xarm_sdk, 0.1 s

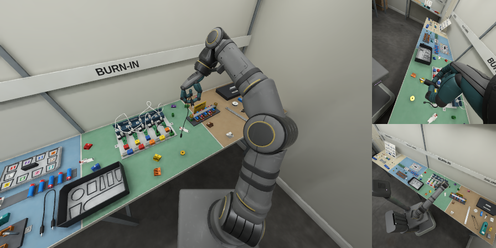R 407 137 389, -25 -13 -96, -9 99 -11, 2, tips 15 28 90, 15 47 92, 6 38 52. Base. Head 0 48. Camera 19 159 698, 67 0 -74, 0 -100 0
arm.set_servo_cartesian([407.1, 136.6, 389.3, -173.7, -15.2, -176.2])
arm.set_gripper_position(19)
arm.move_thumb(14.9, 28.4, 90.2)
arm.move_index(15.4, 47.3, 91.7)
arm.move_middle(5.7, 38.3, 52.2)
base.move(0.0, 0.0, 0.0)
head.move(0.0, 48.1)

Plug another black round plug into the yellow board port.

arm.set_servo_cartesian([391.0, 152.9, 391.6, -177.6, -10.5, -165.8])
arm.set_gripper_position(3)
arm.move_thumb(15.9, 35.4, 87.2)
arm.move_index(16.7, 40.2, 87.5)
arm.move_middle(5.8, 38.3, 52.1)
